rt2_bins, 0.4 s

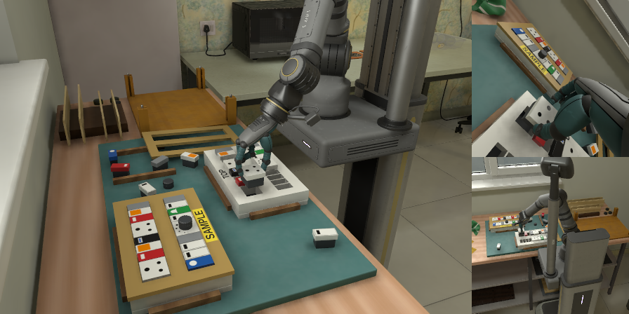R 397 268 908, 1 0 -100, 100 4 1, 25, tips 12 14 104, 12 64 105, 5 38 53. Base. Camera 681 949 1321, -30 -83 -46, -94 34 0

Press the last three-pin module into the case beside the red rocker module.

0 128 128 126 128 128 126 226 128 128 128 128 128 128 128 128 128 128 128 128
